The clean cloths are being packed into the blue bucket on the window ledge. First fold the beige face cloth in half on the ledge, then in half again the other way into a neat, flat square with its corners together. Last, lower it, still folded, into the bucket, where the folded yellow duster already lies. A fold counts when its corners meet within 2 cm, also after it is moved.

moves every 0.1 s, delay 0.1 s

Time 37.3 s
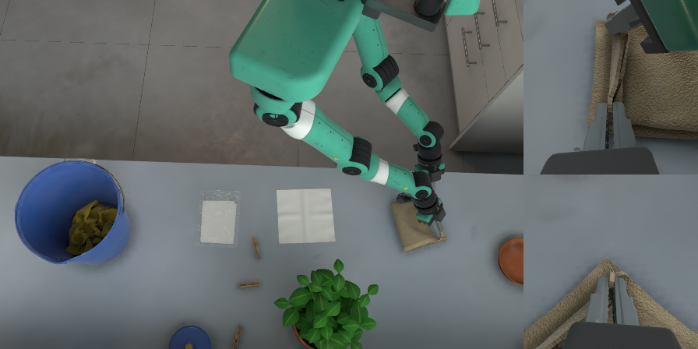C569 R641866342546582466441500419004e561785373 L636866368519582446405500468004e585792442

R502498500 L501499500
R501497500 L501497500
R501496500 L501496499
R501494500 L501494500499500500500
R501491500 L501491500498499500500
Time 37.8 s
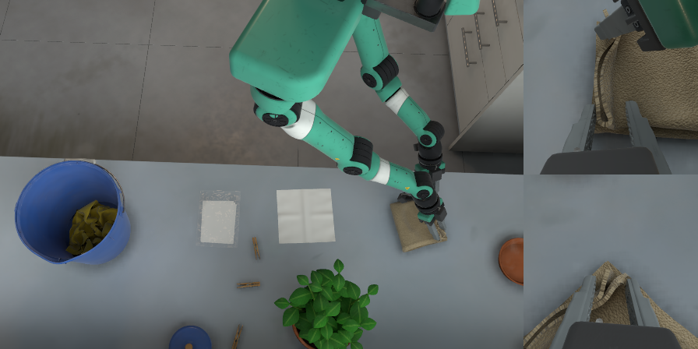C569 R642866342546582466441500419030e561784373 L636866368519582446405500468030e585792442

R501485500500500499500 L501484501496499499500
R500480501500500498509 L499479503494498498507
R493478502499498496500 L492476509492496497500
R484479503499497494522 L483476515491493496517
R472485503500495492500 L470479524491489496500
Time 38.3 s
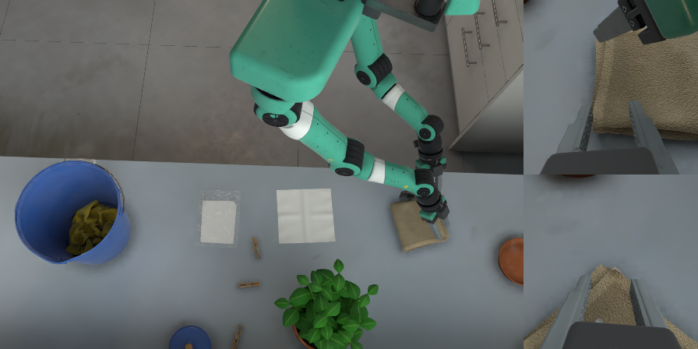C569 R642859342548581467442501419046e557788373 L636859369522578441406500465044e581796446

R463491504502494491512 L459484530493486497510
R458496504504493492500 L454489533495485498500
R458499504504493493505 L454492533497484499503
R465500504504494494500 L462495529498487499500
R473501502503495496500 L471496522499490499500
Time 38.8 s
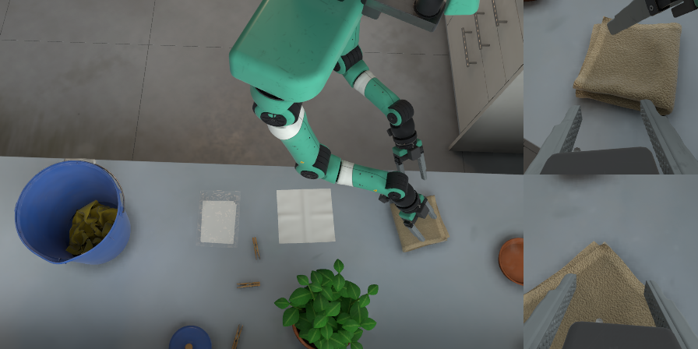C569 R628857343558577473449509415070e536800375 L621854380535573441414500449060e563804462

L483498514499494499500
R492500500
hold
hold
L499500500
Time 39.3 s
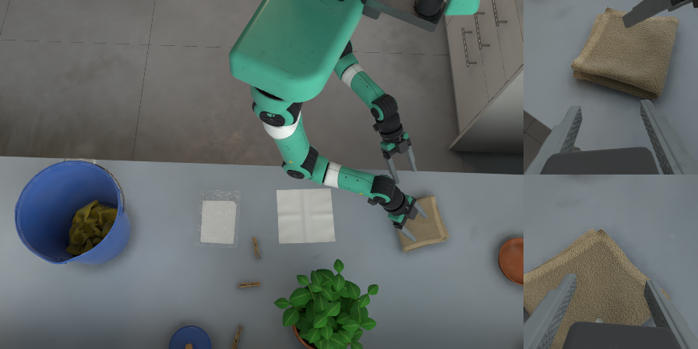C569 R623857344561576477452513413070e528802376 L615853385540572443418500443060e557805470

hold
B500500501
B500500510
B500500527
B500500546
B500500559
B499500566
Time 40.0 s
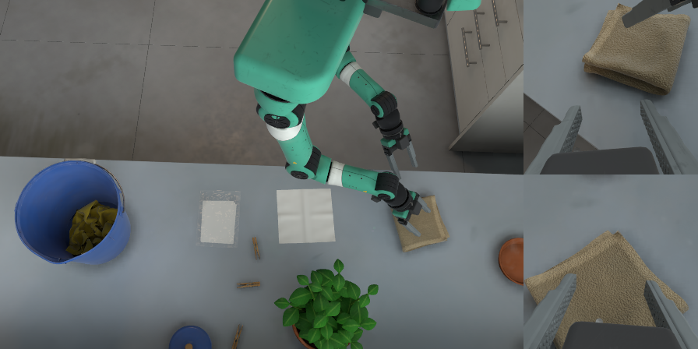C569 R628857350563576481458513410070e531802376 L618853390543572446421500438060e554805471

B499500565
B500500557
B500500542
B500500523
hold
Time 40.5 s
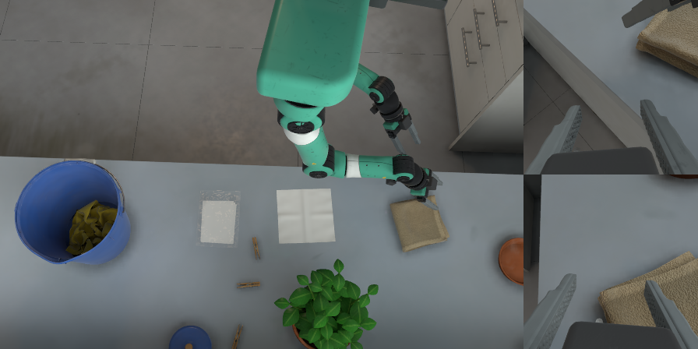C569 R641857371565576494477513404070e541802377 L623853408553572455435500424060e544805474

hold
hold
hold
hold
R500500494499500500493
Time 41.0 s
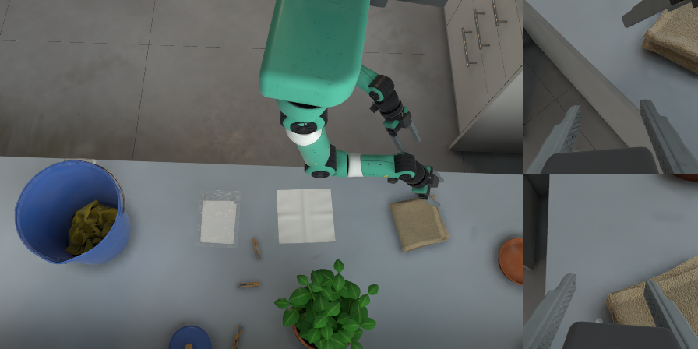C569 R642857372565576495478513403070e541802377 L623853409554572456436500423060e543805475

R499500486499501501475
R499500472497502501500
R498501459496503502472
R498501448494504502500
R498501442494505502469
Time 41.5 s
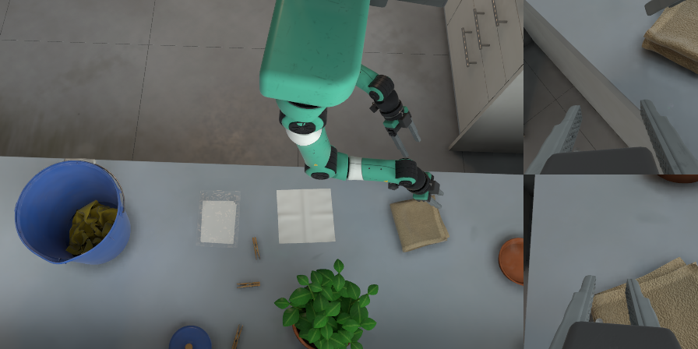C569 R642857364564576492476510403025e542802376 L623853409554572456436500423060e543805475

R498501440494505502500
R498501443494505502500
R498501452495504502500
R498500464495503501500
R498500478497502501500
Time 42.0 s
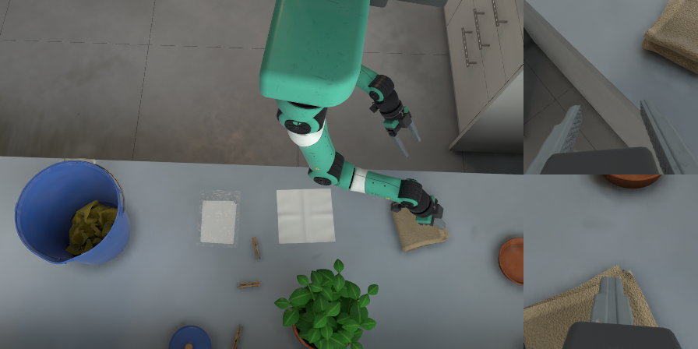C569 R641857344562577483471502404000e545801371 L623853409554572456436500423060e543805475

R499500489
hold
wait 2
R500500500
R500501500
R503506499501500502500
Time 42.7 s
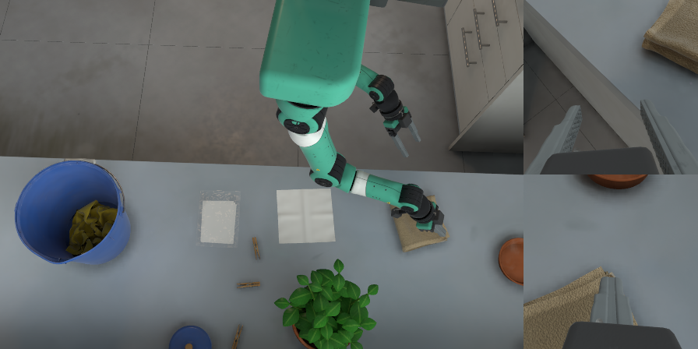C569 R641857339561577481469500405000e546801370 L623853409554572456436500423060e543805475

R505513498501500505500
R509519497502500506500
R512523496502500507500
R514521495
R514519494
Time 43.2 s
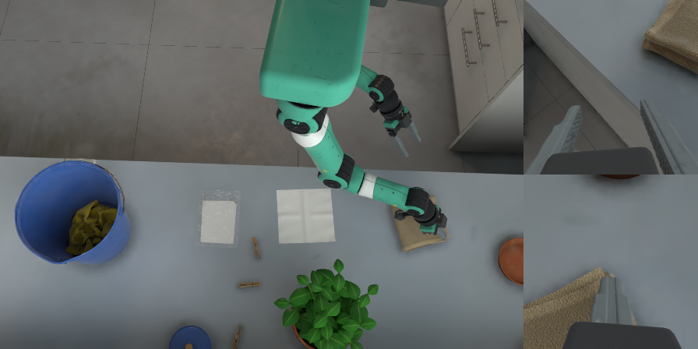C569 R643863339556581482469500405000e551799368 L623853409554572456436500423060e543805475

R513515494
R511513495
R508510496
R506508497
R503505498500501500500
